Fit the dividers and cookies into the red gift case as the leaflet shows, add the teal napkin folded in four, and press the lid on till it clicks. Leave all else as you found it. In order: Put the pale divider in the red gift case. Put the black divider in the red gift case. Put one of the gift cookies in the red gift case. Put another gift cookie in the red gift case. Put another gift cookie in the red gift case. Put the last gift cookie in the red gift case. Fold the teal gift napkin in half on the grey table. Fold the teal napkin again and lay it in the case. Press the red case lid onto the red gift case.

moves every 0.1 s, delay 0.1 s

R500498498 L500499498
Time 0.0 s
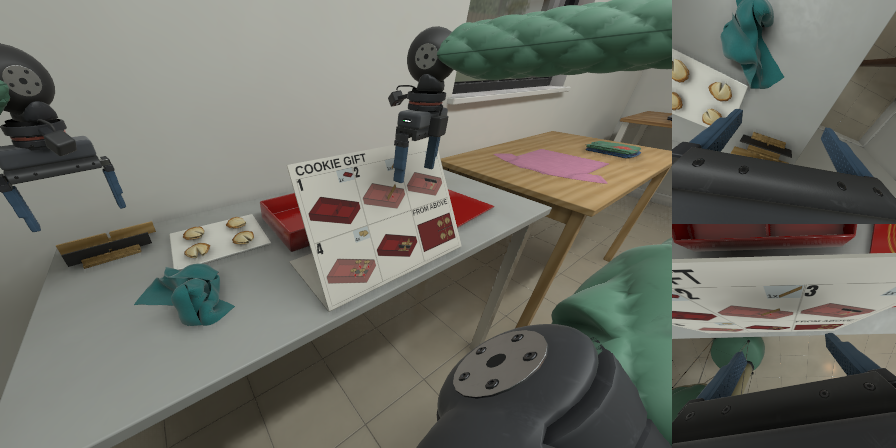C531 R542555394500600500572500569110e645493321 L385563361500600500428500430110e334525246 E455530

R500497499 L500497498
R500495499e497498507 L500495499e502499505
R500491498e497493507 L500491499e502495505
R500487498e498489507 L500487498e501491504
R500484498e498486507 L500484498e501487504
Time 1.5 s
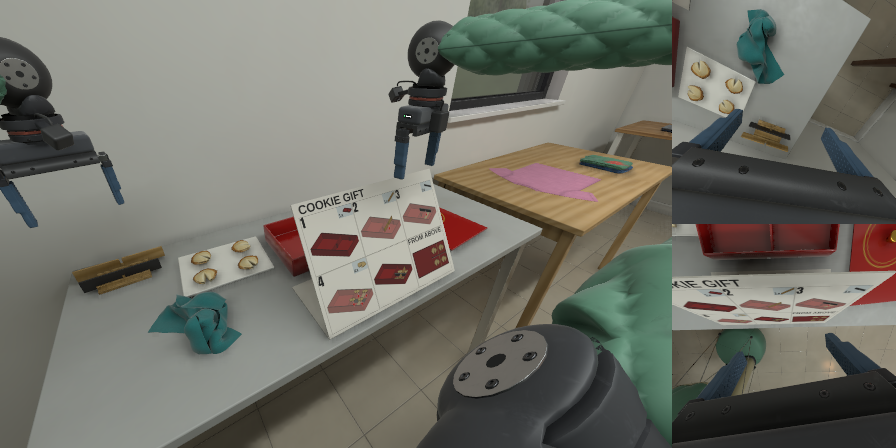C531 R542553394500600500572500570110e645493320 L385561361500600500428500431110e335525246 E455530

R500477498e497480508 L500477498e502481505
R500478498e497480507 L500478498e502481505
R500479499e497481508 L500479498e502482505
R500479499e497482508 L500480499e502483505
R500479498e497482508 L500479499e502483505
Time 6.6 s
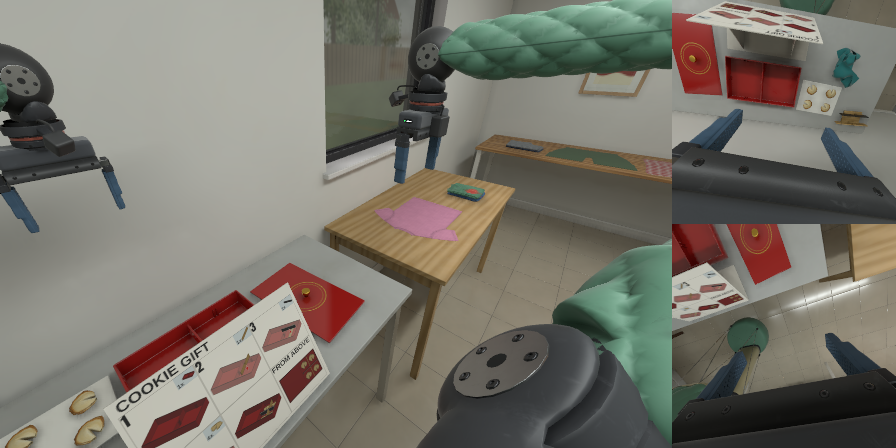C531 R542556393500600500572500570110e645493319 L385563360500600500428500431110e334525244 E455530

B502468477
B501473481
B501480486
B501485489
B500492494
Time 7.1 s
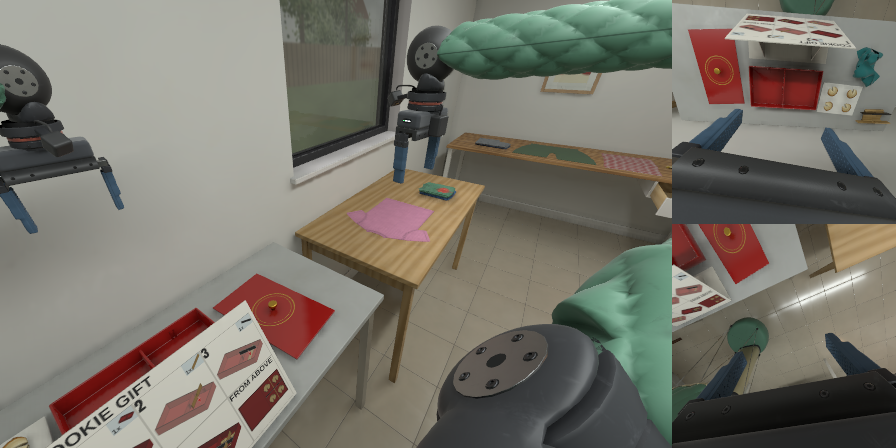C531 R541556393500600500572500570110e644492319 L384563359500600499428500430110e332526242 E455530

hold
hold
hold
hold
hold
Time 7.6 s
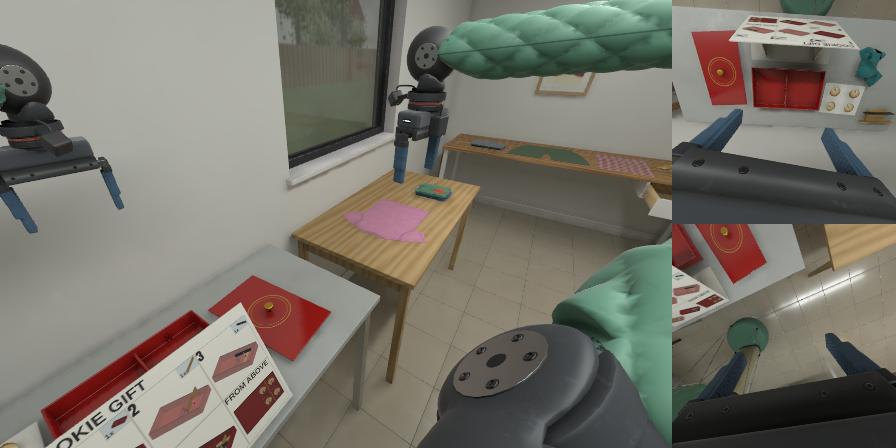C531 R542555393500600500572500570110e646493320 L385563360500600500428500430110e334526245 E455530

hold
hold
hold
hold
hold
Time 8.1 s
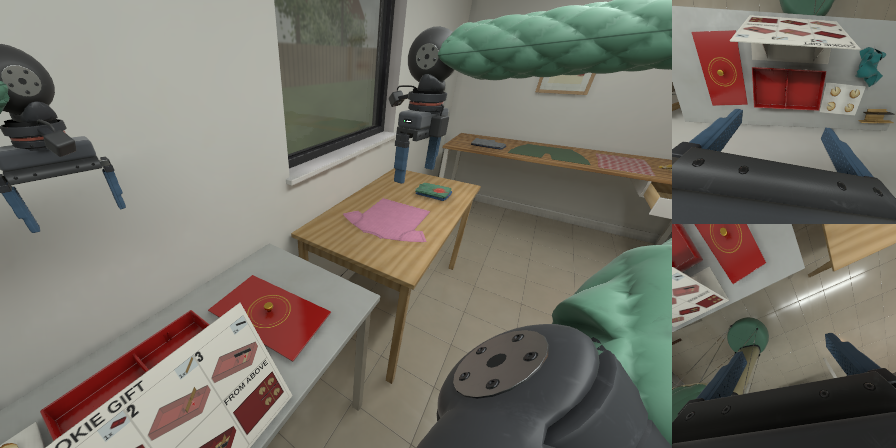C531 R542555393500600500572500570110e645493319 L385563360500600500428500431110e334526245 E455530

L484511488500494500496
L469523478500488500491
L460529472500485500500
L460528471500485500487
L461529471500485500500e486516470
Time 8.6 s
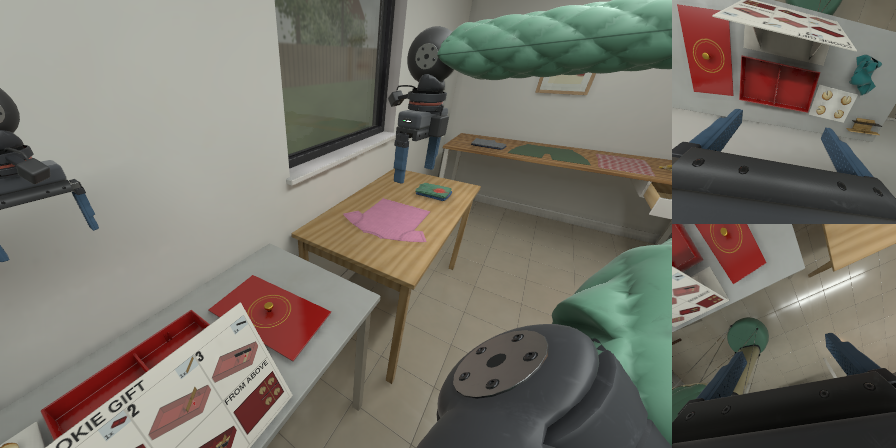C531 R542555393500600500572500570110e646493320 L372573351500600499441500419110e328531235 E455530

L463528473500485500482e488515471
R502499499 L462528473500485500500e489516472
L461529473500485500496
L461529472500485500500
L461529472500484500495
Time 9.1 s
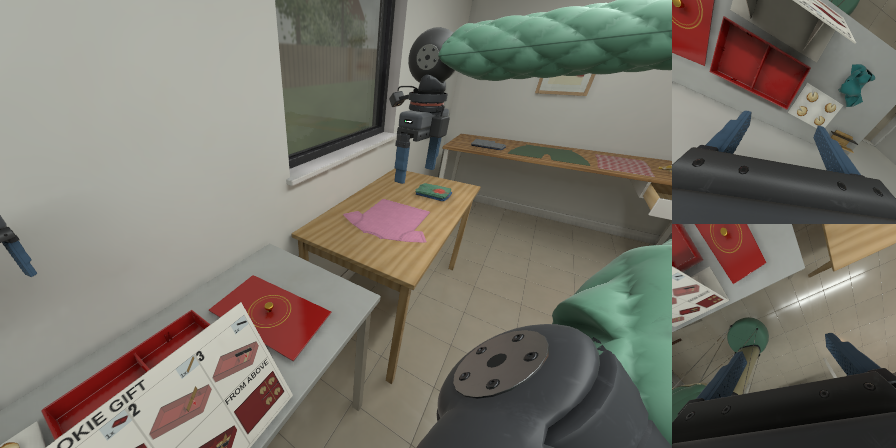C531 R542556394500600500572500570110e646493320 L351589338500600500466500406088e321539217 E455530

L460528472500484501500
L460529472500485501496e495513474
L461528473501485500500
L461528472500485500495
L461529472500485500500
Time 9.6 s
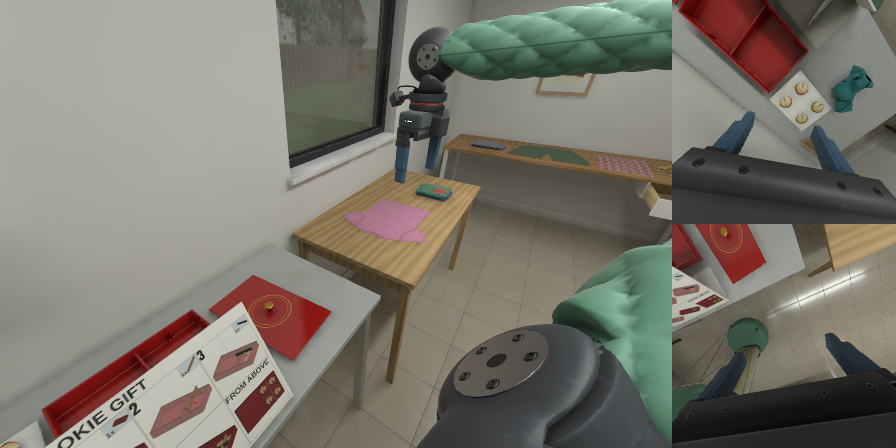C531 R543555394500600500572500570110e646493320 L327607323500600500498500400074e317548196 E455530

L461529472500485500496
L460530471500485500500
L461529472500485501495e499512482
Re496500509 L461528473500485501500e500510484
L461529472501485500496e500512486
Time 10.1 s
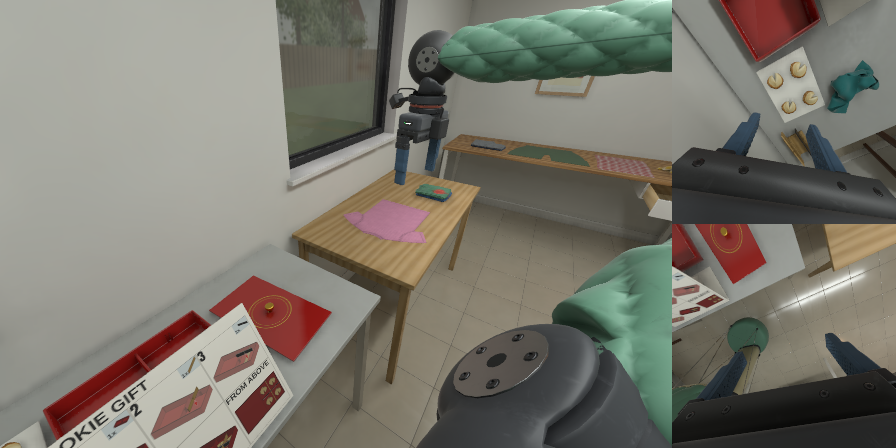C531 R543557394500600500572500569110e647494321 L309624310500600499523499403065e317557185 E455530

L462530472500485500500e500517486
L459527472500484501495e501513487
L462529473500485500500e501511490
L461530472501485500496
L461529472500485501500
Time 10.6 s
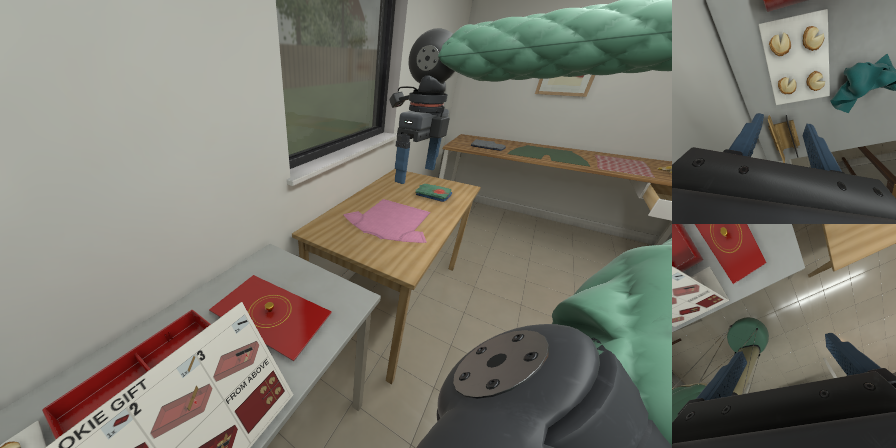C531 R543555394500600500572500570110e646493321 L285640295501600500552500415052e317562174 E455530

L461528473500485501496
L462528473500485500500
L461529473500485500495
L460530472500485501500
L462528474501485501497e500511505
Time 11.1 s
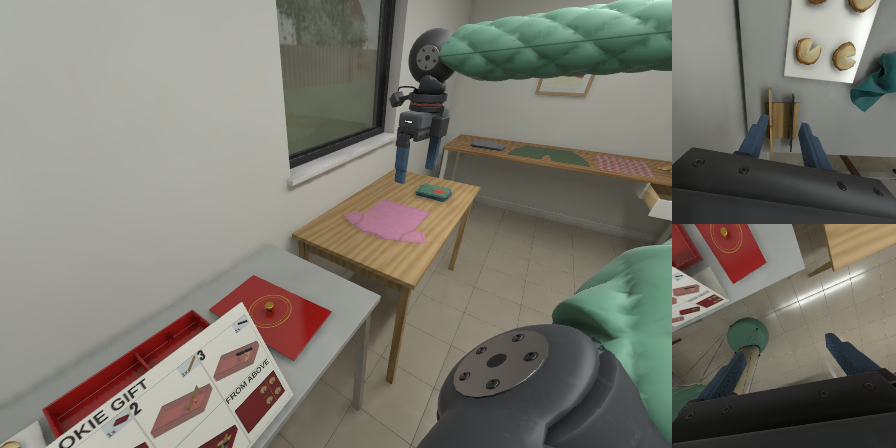C531 R543555394500600500572500570110e647493321 L266655283501600500572499430043e318568171 E455530

L466525475500486501500
L473518481500489501500
L486509489
hold
hold
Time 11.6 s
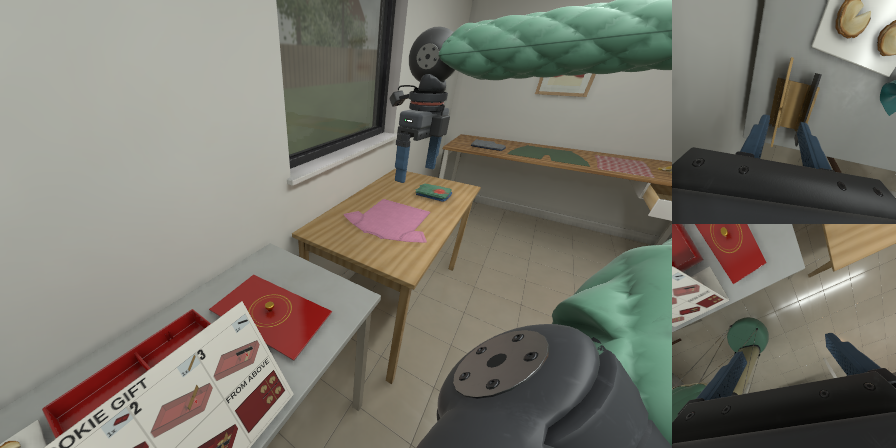C531 R543555394500600500572500570110e647493321 L252665273500600500583500445040e318572171 E455530

L501498500500499500500
hold
L501499500500500500500
L501499499
hold
L501498499
L502497499
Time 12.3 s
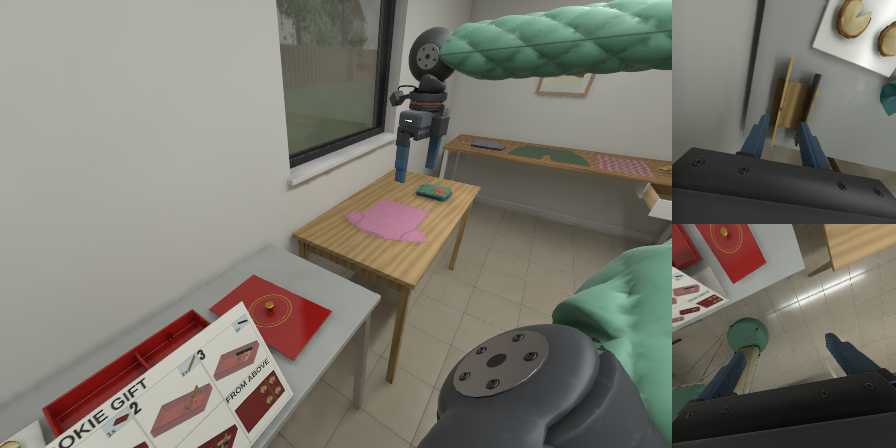C531 R543555394500600500572500570110e647493321 L252665273500600500584500445040e318572172 E455530

hold
hold
hold
L500515501500500500493
L500531503500500500486
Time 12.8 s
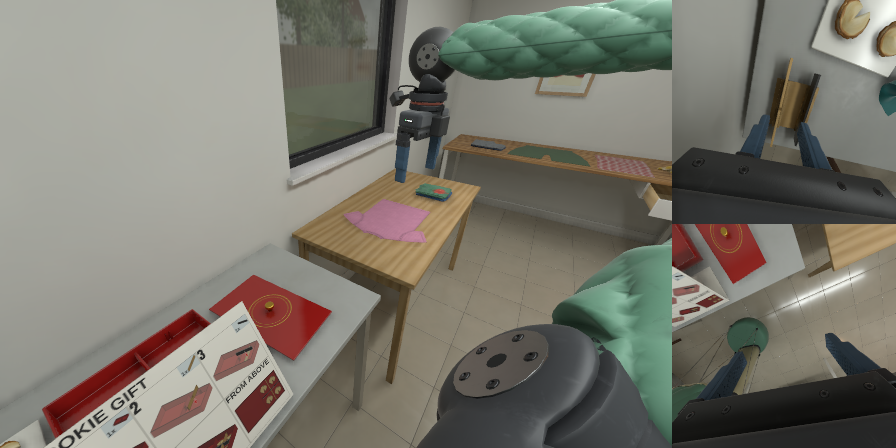C531 R543555394500600500572500570110e647493321 L252665273500600500584500445040e318572171 E455530

L500540503
L500540503
L500534501
L501528500
L501524498
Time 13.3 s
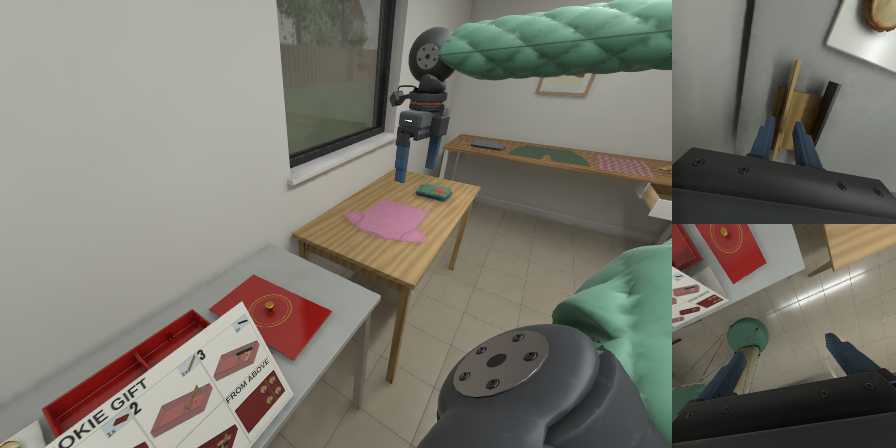C531 R543555394500600500572500570110e647493321 L252685275501600500584499445026e319581178 E455530

L501519499
L501512499
hold
hold
L501498499501501501474
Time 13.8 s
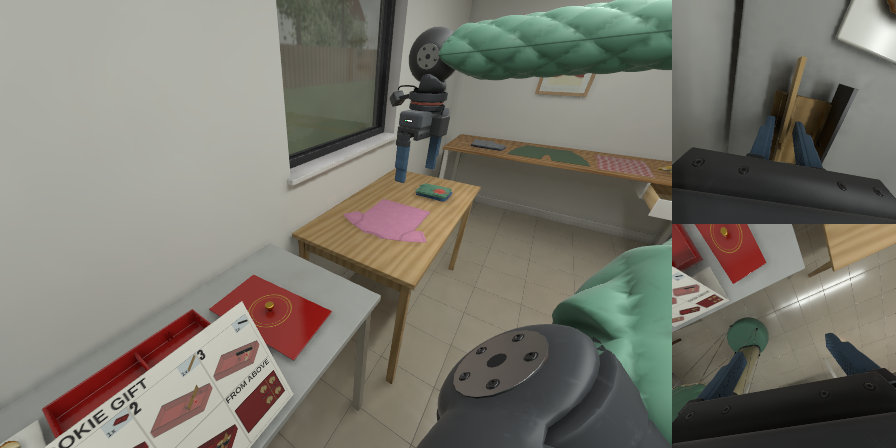C531 R543555394500600500572500570110e647493321 L252693275500600500584500445026e319585181 E455530

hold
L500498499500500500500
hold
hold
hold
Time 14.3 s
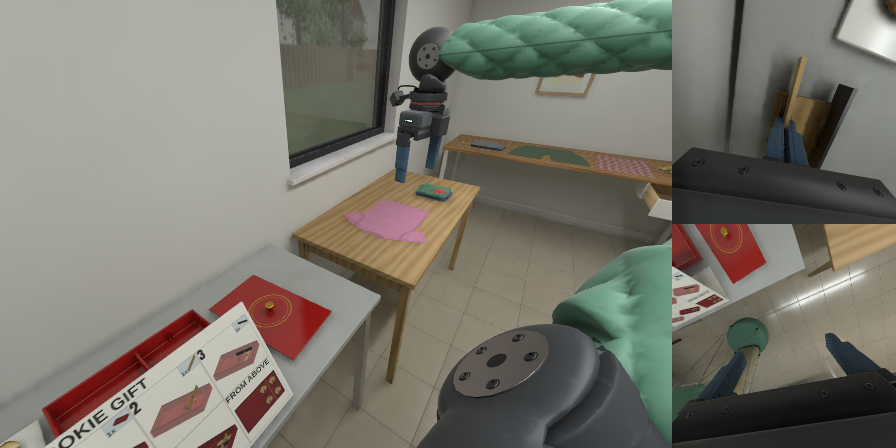C531 R543555394500600500572500570110e647493321 L252693275500600500583500445004e319585181 E455530

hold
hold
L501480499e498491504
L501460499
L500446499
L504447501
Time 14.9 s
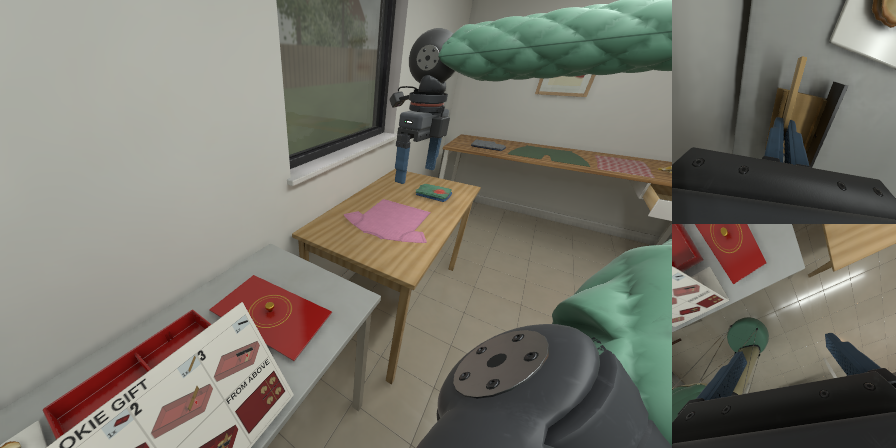C531 R543556394500600500572500569110e647493321 L252686275500600500583501445004e319581178 E455530

L515456510500504499500
L528467521500509500500
L538482529500513500500
L543492533500515500500e498497517
L545497533500515500500e498499520
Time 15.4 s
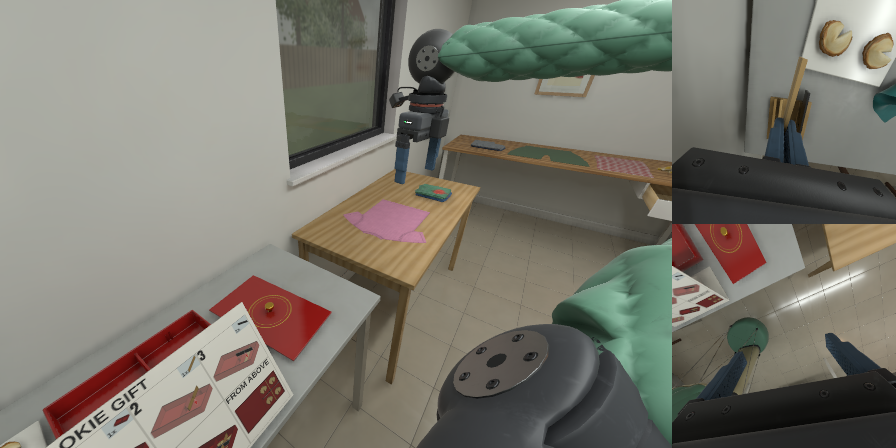C531 R543556395500600500572500570110e646493321 L262666283500600501576501435004e318573175 E455530

L545496534500515499500e498501524
L546497533500515499500e498502526
L545497532500515500500
L544497533500515500500
L543497533500514500500
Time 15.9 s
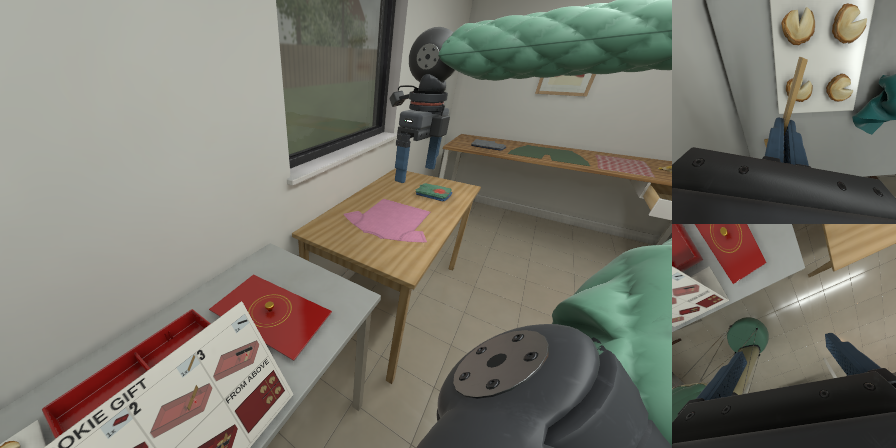C531 R543555394500600500572500570110e647493321 L286664301500600500555500417004e317571183 E455530

L544498533500514499500
L544498532500515499500e501501534
L544498533500515500500
L545497533501515500500
L544497532501515500500
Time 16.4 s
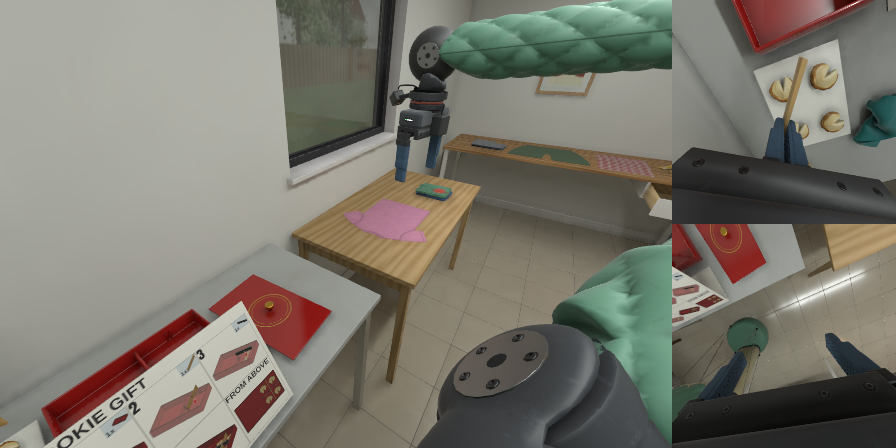C531 R543555394500600500572500570110e646493320 L310663319500600500530500405004e317571198 E455530

L543497531500515500500
L544497532500514500500
L544497533500514500500e509503543
L545497534500515499500e510501543
L543497532501515500500
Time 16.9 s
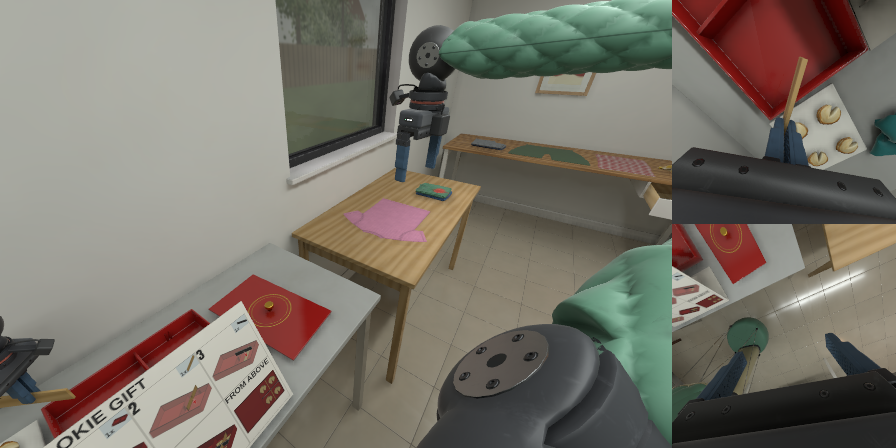C531 R543555394500600500572500570110e646493320 L334663337500600500503500400004e320573216 E455530

L543499531501514500500
L544496532501514500500
L545497533500515500500
L543497533500515500500
L545497533500515500500
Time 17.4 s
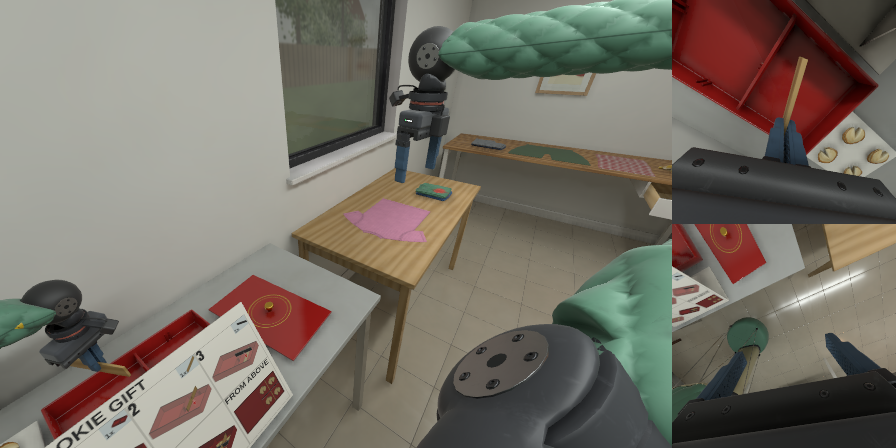C531 R542555394500600500572500570110e646493320 L358662355500600500476500403004e326574236 E455530

L543497532501515500500e522503544
L543497532501515500500e524503544
L544497532500514500500e527504545
L539497527500512500500e526505541
L531497522501510500500e522503533
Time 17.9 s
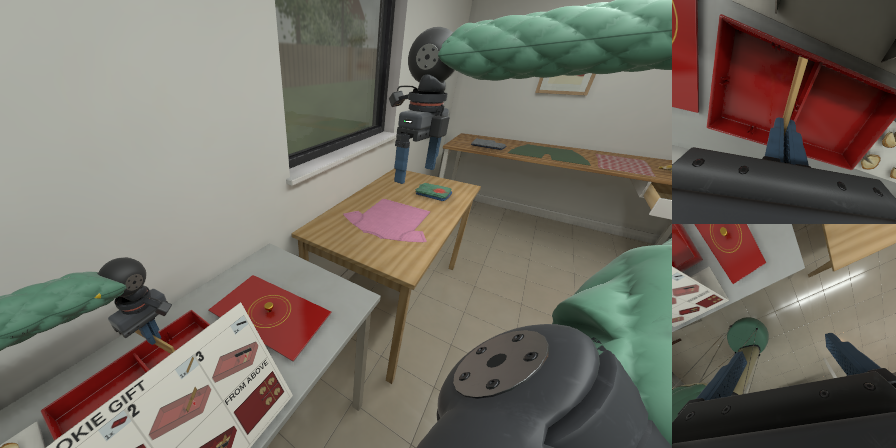C531 R542556393500600500572500570110e646493319 L381662373500600500450500414004e337575258 E455530

L516498512501506500500e514505519
Le508504511
L499498498
hold
hold
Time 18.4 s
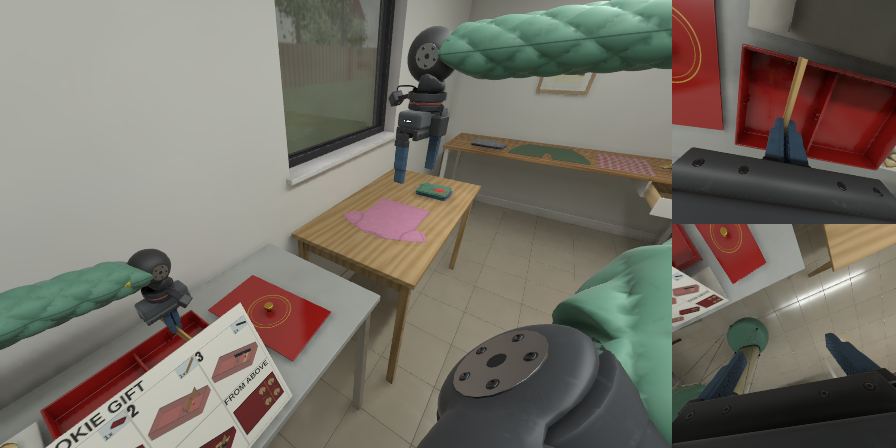C531 R542555393500600500572500570110e645493319 L389662379500600500441500419004e342575265 E455530

L501498499
L501506499501500502500
L499521500503500505500
L498533500505500507500
L498536500506500508500
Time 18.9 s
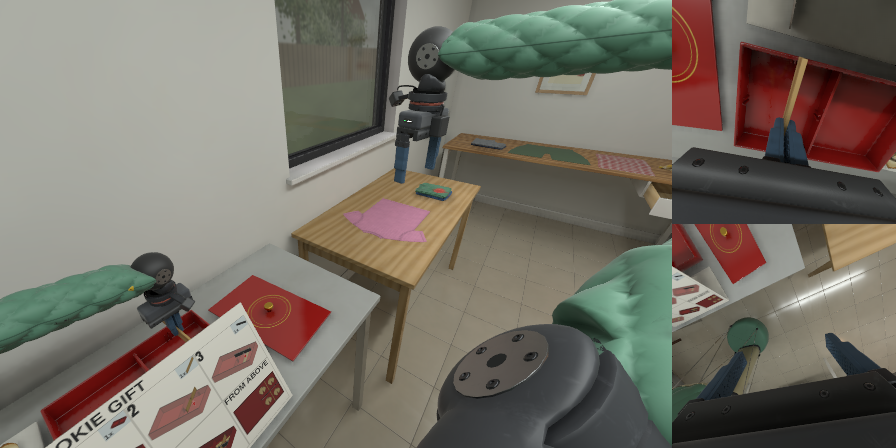C531 R542555393500600500572500570110e646493319 L389666379497600502442500419004e343577266 E455530

L499530500505500507500
L500521499
L502511498
L503504496
L503501496500500499500
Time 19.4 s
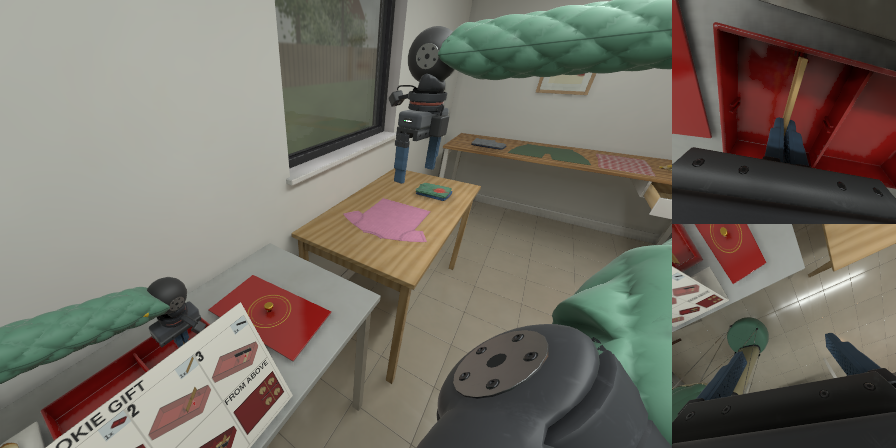C531 R542555393500600500572500570110e646493319 L389680380488599508442500419004e345583267 E455530

L502505497498500497500
L500509498497500496500
L500512499
L500514499
L500516499500500499500
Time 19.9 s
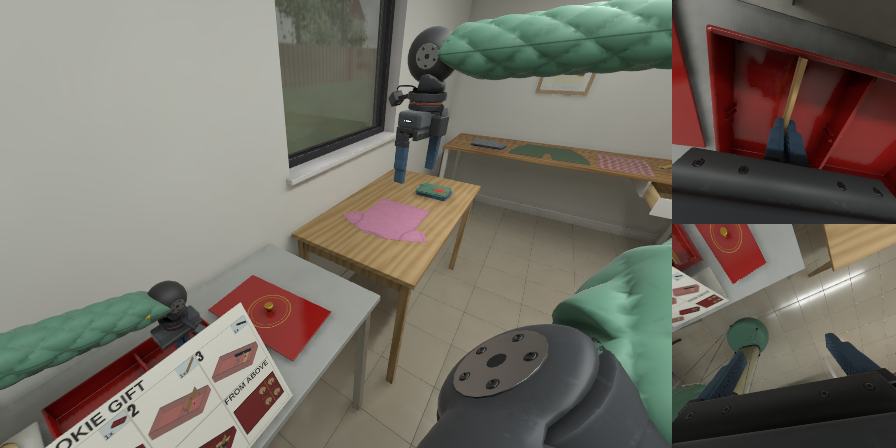C531 R542555393500600500572500570110e646493319 L390685379492600505442500419004e346586267 E455530

L500516499
L500515499
L499511499
L500505499
L500502498500500500500
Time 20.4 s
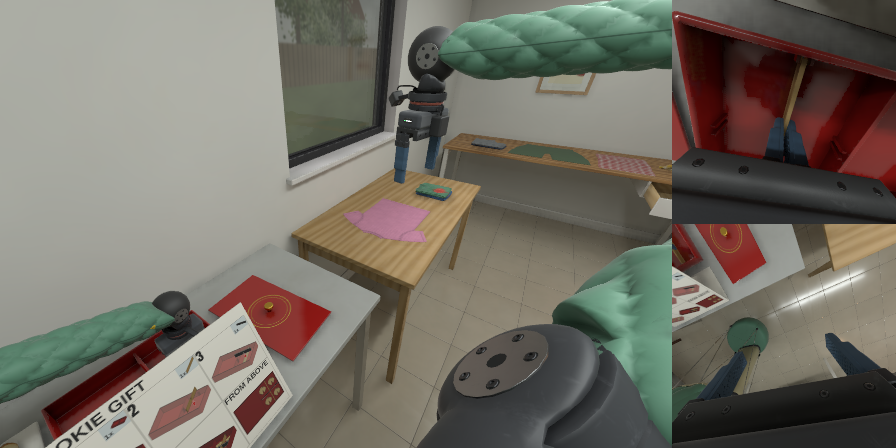C531 R542555393500600500572500570110e646493319 L390693380493600505441500419004e348591268 E455530

hold
hold
L500502498500500500521
L500498498
L500482498
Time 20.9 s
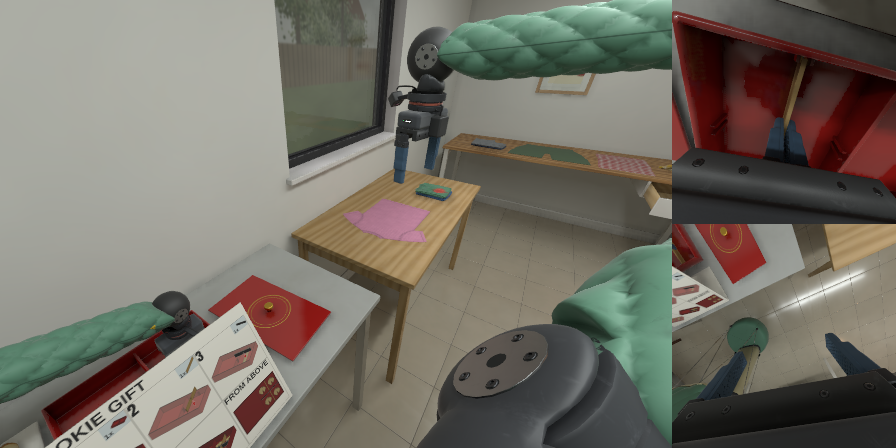C531 R542555394500600500572500570110e645493320 L389693380493600506441500419004e348591268 E455530

L499461498
L493450492500499500500
L485451484500496500500
L475466475500491499500
L465481467500486498503
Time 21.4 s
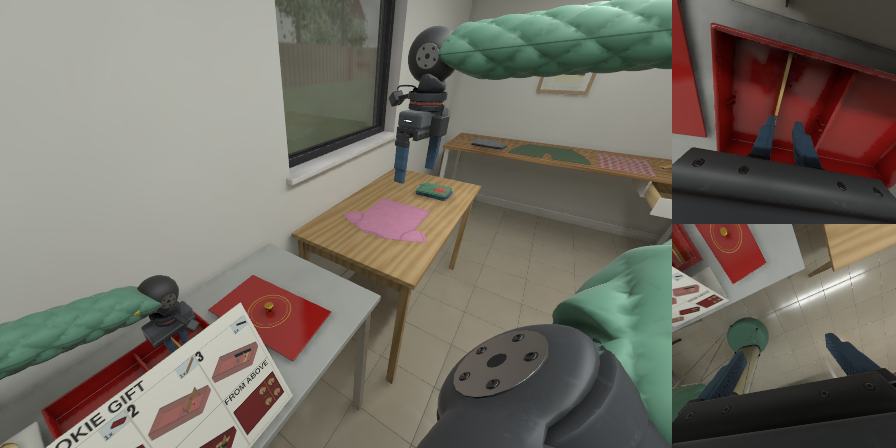C531 R542555393500600500572500570110e646493319 L387675376492600505443500418025e342581263 E455530

L459492461500484498500
L459496461501484498504
L459497462501485499500
L459497461500485499500e483496462
L460496460500485498500
